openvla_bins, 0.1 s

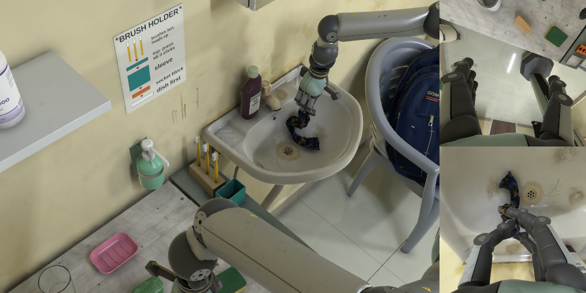R 286 -131 1619, -7 61 79, -71 52 -47, 0, tips 0 -3 144, 23 -1 145, 0 14 150, -23 1 145. L -44 320 944, -1 66 75, 53 -63 57, 126, tips 0 76 145, 23 -74 147, 0 -74 147, -23 -74 147. Base. Camera 1259, 1 -66 -75

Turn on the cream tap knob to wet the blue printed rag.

128 128 128 128 128 128 0 128 128 128 128 128 128 128 128 128 128 128 128 128 128 128 128 128 128 255 128 128 128 128 128 128 128 128 128 128 128 128 128 128 128
